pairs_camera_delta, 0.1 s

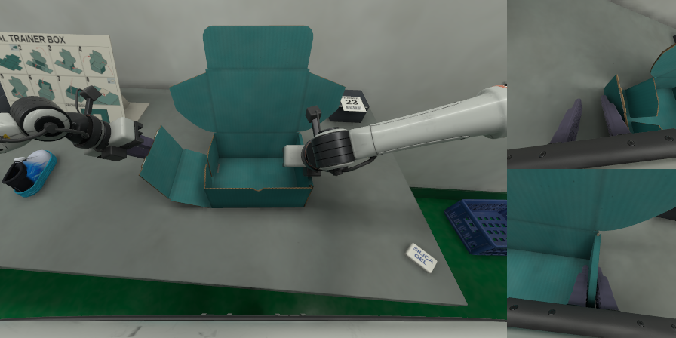R 133 -23 593, -1 3 100, 100 0 1, 13. L -260 -43 569, 37 16 91, 91 -27 -32, 41. Base. Head 0 52. Camera 484, 0 -62 -78

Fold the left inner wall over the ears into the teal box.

R: position x=+1 y=+1 z=+5 rotation rx=+1.2 ry=+0.2 rz=+0.0 | L: position x=+21 y=-22 z=-27 rotation rx=+3.0 ry=-0.9 rz=-1.2 grip=+40 | base forward=+0 left=+0 turn_left=+0.0
